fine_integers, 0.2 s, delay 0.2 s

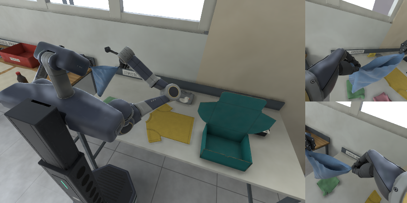R 469 -17 417, 15 40 -90, 96 17 24, 0, tips 14 42 125, 22 51 126, 4 48 125, -12 47 121, -28 49 110. L 460 231 370, 8 -77 -63, -99 0 -13, 2, tips 11 -45 125, 22 -51 126, 4 -73 126, -13 -73 122, -27 -75 109. Base. Camera -334 -491 923, 72 22 -66, 33 -94 4
46861,-1669,41703,-18365,-22968,-6290,0,1442,4217,12479,2206,5141,12602,363,4777,12509,-1210,4686,12118,-2783,4912,10954,45974,23109,36981,16696,-17856,9318,212,1084,-4483,12456,2217,-5109,12593,378,-7281,12556,-1294,-7285,12196,-2728,-7509,10889,0,0,0

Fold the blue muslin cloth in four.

46868,-1691,41730,-18360,-22975,-6288,1,1584,5200,12159,2099,4546,12397,405,4496,12361,-1251,4741,12150,-2782,4985,10948,45969,23090,36969,16699,-17858,9314,0,1561,-5495,12147,2077,-4255,12228,374,-7327,12573,-1299,-7291,12193,-2730,-7450,10882,-14,-10,-2
